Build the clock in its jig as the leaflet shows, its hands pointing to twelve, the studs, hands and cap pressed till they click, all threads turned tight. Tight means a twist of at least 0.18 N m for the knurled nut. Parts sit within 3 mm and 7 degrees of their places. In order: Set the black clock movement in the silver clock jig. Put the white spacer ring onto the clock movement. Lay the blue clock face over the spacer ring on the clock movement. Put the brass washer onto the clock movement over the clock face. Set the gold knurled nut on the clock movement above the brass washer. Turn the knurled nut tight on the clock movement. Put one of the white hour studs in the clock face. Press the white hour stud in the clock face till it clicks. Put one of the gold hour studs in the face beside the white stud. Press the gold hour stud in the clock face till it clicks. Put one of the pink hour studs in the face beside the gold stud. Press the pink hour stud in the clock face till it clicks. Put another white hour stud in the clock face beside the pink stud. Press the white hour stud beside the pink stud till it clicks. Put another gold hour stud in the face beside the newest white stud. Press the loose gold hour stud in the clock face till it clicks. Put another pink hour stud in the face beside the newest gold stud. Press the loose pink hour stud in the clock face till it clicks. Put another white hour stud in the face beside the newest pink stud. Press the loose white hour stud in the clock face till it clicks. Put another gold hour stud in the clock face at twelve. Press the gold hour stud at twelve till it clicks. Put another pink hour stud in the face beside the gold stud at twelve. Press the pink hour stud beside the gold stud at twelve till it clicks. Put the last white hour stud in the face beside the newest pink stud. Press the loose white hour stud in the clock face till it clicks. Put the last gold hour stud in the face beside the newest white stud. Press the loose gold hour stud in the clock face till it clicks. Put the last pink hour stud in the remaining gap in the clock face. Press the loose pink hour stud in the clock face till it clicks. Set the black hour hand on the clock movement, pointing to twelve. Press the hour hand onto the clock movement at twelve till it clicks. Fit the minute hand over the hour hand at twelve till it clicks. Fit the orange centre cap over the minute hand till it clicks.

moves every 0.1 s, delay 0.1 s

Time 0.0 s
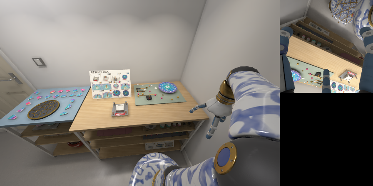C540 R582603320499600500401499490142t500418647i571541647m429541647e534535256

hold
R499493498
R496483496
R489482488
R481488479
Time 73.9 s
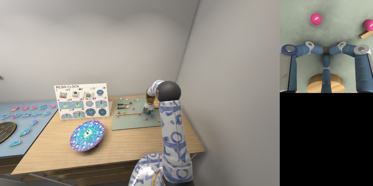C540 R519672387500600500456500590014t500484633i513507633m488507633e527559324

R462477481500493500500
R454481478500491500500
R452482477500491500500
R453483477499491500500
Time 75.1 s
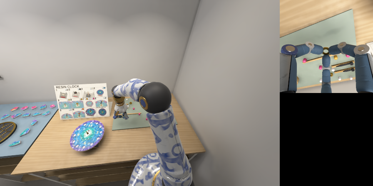C540 R464649360500600500428500569013t500484633i512507633m487507633e509549305

R450494476500491501500
R450496476500491501500
R450497476500491500500
R450497476500491500500
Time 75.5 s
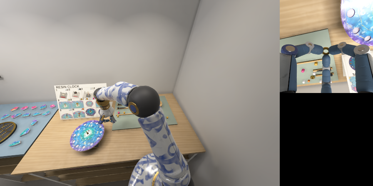C540 R443646350500600500419500559013t500484633i512507633m487507633e501551304

R451498476500492501500
R451498476499492501500
R452500477500492501500
R459505480500493501500
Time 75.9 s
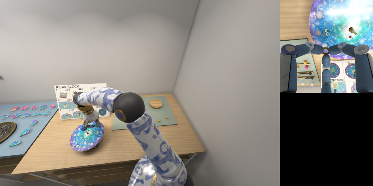C540 R422645339500600500412500548013t500484633i512507633m487507633e489558303

R469509484500494501500
R484507491
R495503498
R500500500
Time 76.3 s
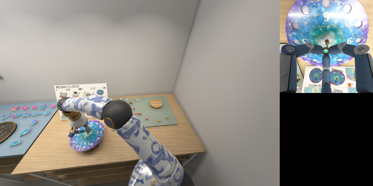C540 R408648333500600500409500541013t500484633i512507633m487507633e481565302

hold
R500500500
R500502501
R500506501
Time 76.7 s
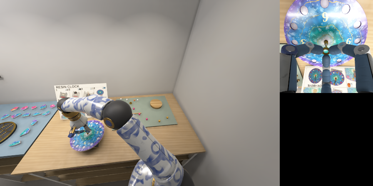C540 R408648333500600500409500541013t500484633i512507633m487507633e480565302

R500509500
R500512500
R500513500
R500512500
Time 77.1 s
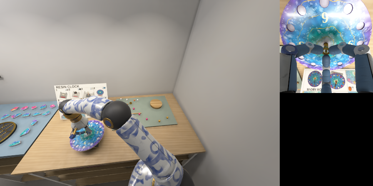C540 R408653333500600500409500541013t500484633i512507633m487507633e480566303

R500507500i496497497m505497496
hold
hold
hold
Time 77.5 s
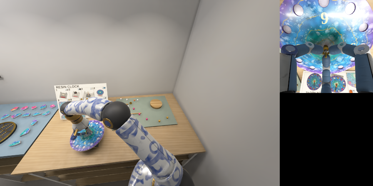C540 R408655333500600500409500541013t500484633i513507633m488507633e479567303

R500501500
R500502500
R500502501
hold
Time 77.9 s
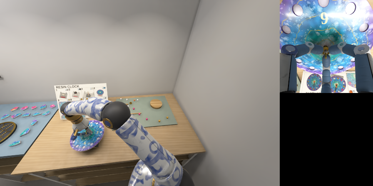C540 R408656333500600500409500541013t500484633i513507633m488507632e479567303

R500500500
R500500499
R500501499
hold
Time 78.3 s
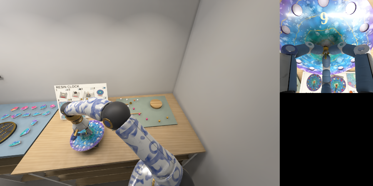C540 R407656333500600500409500541013t500484633i513507633m488507632e479568304

R501501500
hold
R501501500
R500502500
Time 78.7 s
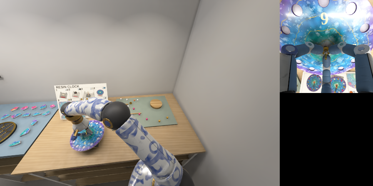C540 R408656333500600500409500541014t500484633i513506633m488507632e479568304

hold
Ri494499497m503497498
hold
hold
